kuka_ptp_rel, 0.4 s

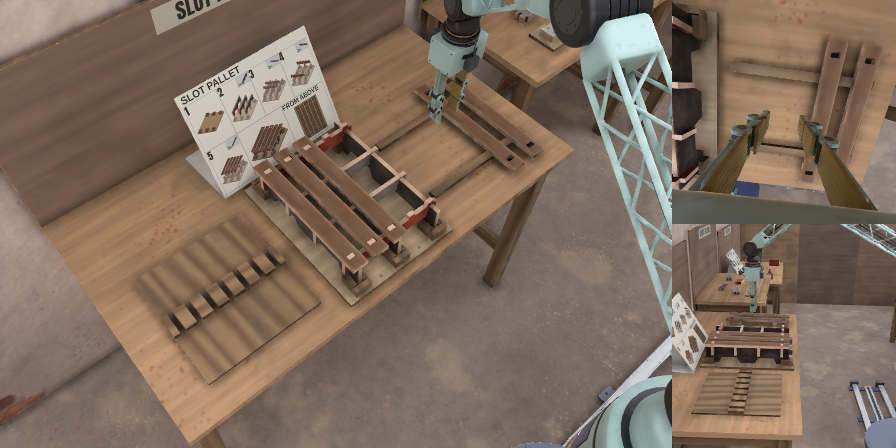R joints 23 59 71 1 51 -22, 924 -369 945, -1 1 -100, -2 -100 -1, 54. Torso joints 221. Base. Camera 185 649 2171, 43 -37 -83, -64 -76 1

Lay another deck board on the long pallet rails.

PTP_REL {A1 4.15, A2 5.25, A3 -7.01, A4 -0.03, A5 1.76, A6 -4.12}
